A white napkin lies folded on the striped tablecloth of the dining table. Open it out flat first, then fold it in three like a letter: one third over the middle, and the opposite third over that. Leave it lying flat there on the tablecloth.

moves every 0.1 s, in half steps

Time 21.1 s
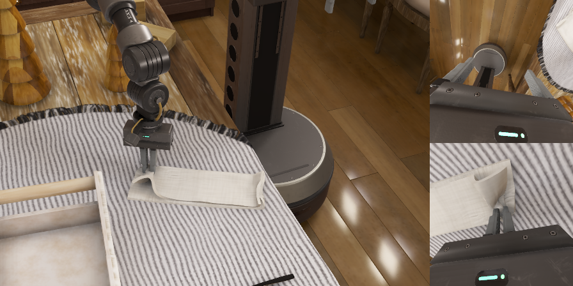C543 R468757499498598482401501513008e443666561 L587675559500600500409500460110e623599616

R435500546500508500500e453502551
R435500546501508502500
R436500548501508502500
R434502549500508500500
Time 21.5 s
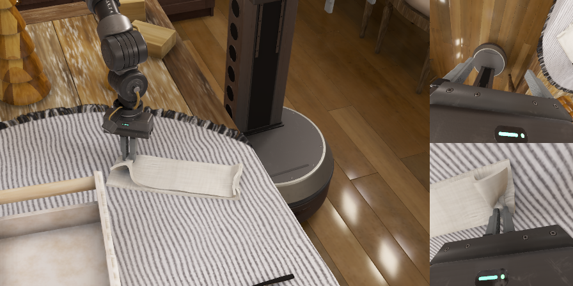C543 R455757509497598483402500519008e433667572 L587675559500600500409500460110e624598615

R437500545500508500500
R450500535500506500500
R466500522500504500500
R485500511
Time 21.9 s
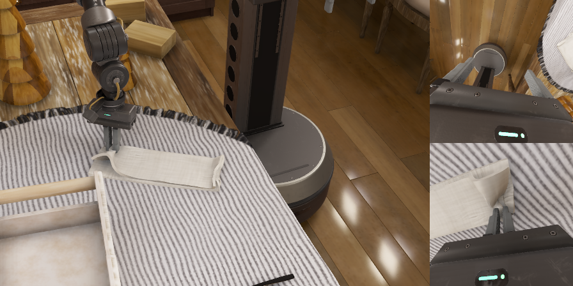C543 R444758517497598482403501523008e427669582 L587675559500600500408500460110e624598616

R495500504
hold
hold
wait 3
R500500500500500500510
